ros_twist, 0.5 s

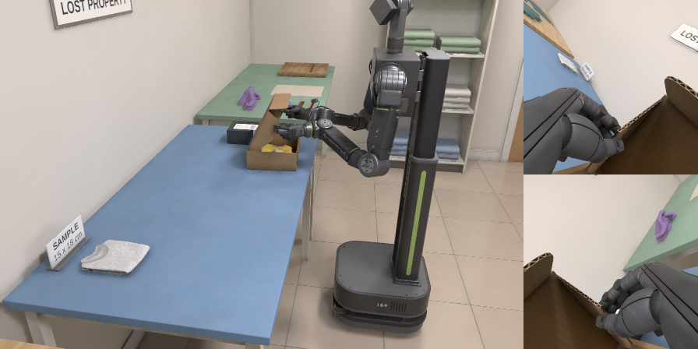R 520 -115 193, 93 37 -1, 37 -93 0, 1, tips 13 33 105, 20 46 105, 8 47 106, -9 36 47, -18 35 43. L 508 122 194, 96 -28 0, -28 -96 -1, 2, tips 12 -35 104, 19 -49 106, 5 -51 103, -9 -36 47, -18 -35 43. Base. Camera 227 1909 821, 17 -89 -42, -98 -19 -1

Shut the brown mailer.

right_twist: {linear: {x: -0.015, y: -0.001, z: -0.021}, angular: {x: 0.00, y: 0.03, z: 0.01}}
right_gripper: {position: 0.000}
right_thumb: {thumb_x: 0.002, thumb_y: 0.001, thumb_z: 0.000}
right_index: {index_x: 0.000, index_y: 0.000, index_z: 0.000}
right_middle: {middle_x: 0.000, middle_y: -0.002, middle_z: -0.002}
right_ring: {ring_x: 0.000, ring_y: 0.000, ring_z: 0.000}
right_little: {little_x: 0.000, little_y: 0.000, little_z: 0.000}
left_twist: {linear: {x: -0.016, y: -0.001, z: -0.020}, angular: {x: -0.02, y: 0.04, z: -0.02}}
left_gripper: {position: 0.000}
left_thumb: {thumb_x: 0.000, thumb_y: 0.000, thumb_z: 0.000}
left_index: {index_x: 0.000, index_y: 0.000, index_z: 0.000}
left_middle: {middle_x: 0.000, middle_y: 0.000, middle_z: 0.000}
left_ring: {ring_x: 0.000, ring_y: 0.000, ring_z: 0.000}
left_little: {little_x: 0.000, little_y: 0.000, little_z: 0.000}
cmd_vel: {linear: {x: 0.000, y: 0.000}, angular: {z: 0.000}}
